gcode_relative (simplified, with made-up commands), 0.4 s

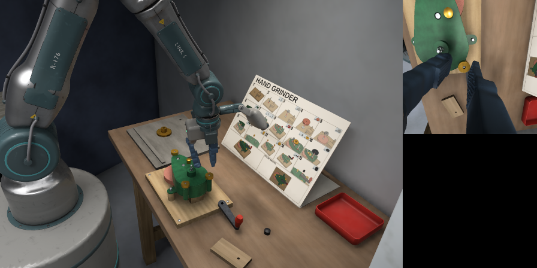R 437 -197 154, 12 1 -99, 75 -66 8, 30. Base. Camera -213 -674 759, 66 52 -54, 62 -78 1

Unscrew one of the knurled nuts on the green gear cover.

G91 G1 X16.0 Y104.7 Z9.3 A-4.3 B0.4 C-12.5 S29.9
